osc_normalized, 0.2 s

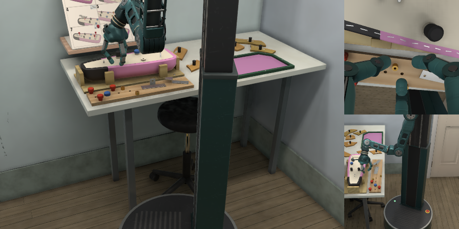R 264 -316 922, -3 -2 -100, -100 -6 3, 36, tips 0 -27 152, 22 13 152, -23 13 152. Base. Camera 8 1238 1549, 2 -87 -49, -100 -2 1

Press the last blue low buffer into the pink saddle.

[0.084, 0.243, -0.113, 0.009, 0.015, 0.361, 0.51, 0.000, 0.000, 0.000, 0.000, 0.000, 0.000, 0.000, 0.000, 0.000, 0.000, 0.000, 0.000]
